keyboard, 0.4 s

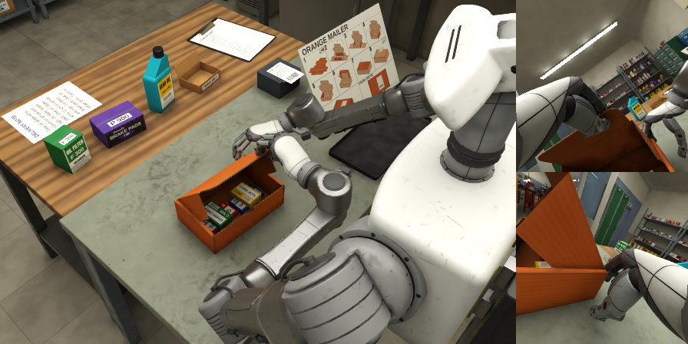R -27 1037 1016, -32 91 -25, -94 -34 -3, 60, tips 12 13 134, 25 89 135, 6 89 135, -11 89 131. L 20 841 866, -52 63 57, 42 78 -47, 3, tips 17 -39 134, 25 -59 136, 6 -57 136, -11 -57 132. Base. Camera 1087, 0 73 69, 100 1 0

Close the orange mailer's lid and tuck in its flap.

R> x1 index 1 0 1 L> a9 r11 w11 i2 j2 x3 thumb 3 -31 -16 index -4 16 -8 middle -1 9 -5 ring 0 6 -3
